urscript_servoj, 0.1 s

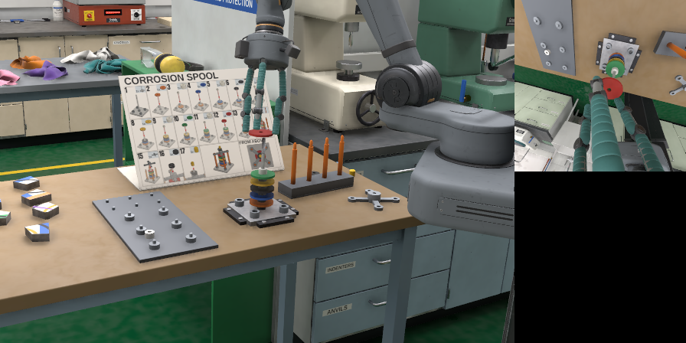R joints 19 -2 22 101 -3 82 -63, 523 -48 1015, -7 38 -92, 19 -90 -38, 62. Torso joints 754. Camera -2 1298 1401, 35 -88 -32, -93 -37 3
servoj([0.3389, -0.0342, 0.3828, 1.7665, -0.0456, 1.4362, -1.0923])
rq_move(132)
set_torso([0.754])

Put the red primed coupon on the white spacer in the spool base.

servoj([0.3438, -0.0327, 0.3676, 1.7989, -0.0456, 1.4257, -1.0988])
rq_move(136)
